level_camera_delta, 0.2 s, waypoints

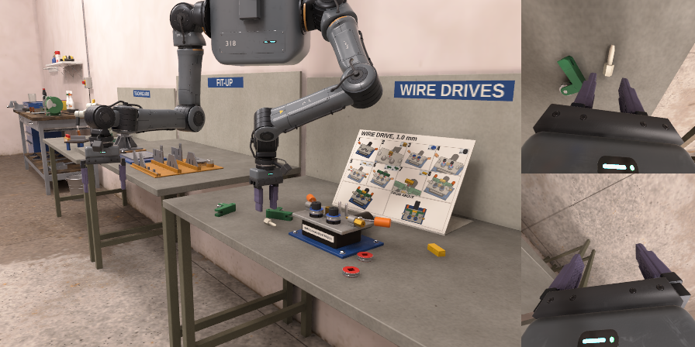R -472 305 1250, 0 100 -4, -92 -2 -40, 94. L 14 383 1294, -1 100 -1, -85 -1 -52, 42. Base. Camera 442, 0 21 98, 100 1 0

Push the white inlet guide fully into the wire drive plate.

R501500500500500500500 L500506501501500499500 B500500500
